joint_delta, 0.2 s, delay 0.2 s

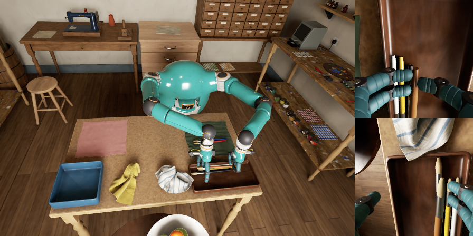R joints 128 34 -88 68 -88 78 62, 643 6 86, 27 0 -96, -96 1 -27, 101, tips 0 -59 145, 12 58 147, -12 59 146. L joints 115 57 -77 77 -83 90 44, 610 179 59, 1 -1 -100, 100 -3 1, 6, tips 0 13 129, 12 -10 131, -12 -11 131. Torso joints 370. Base. Camera 1189 -264 1000, -71 14 -69, 13 99 7

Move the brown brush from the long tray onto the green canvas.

R500500500500500500500499t500500500i500500500m500500500 L490567511636510499576494t500496498i500503499m500503499
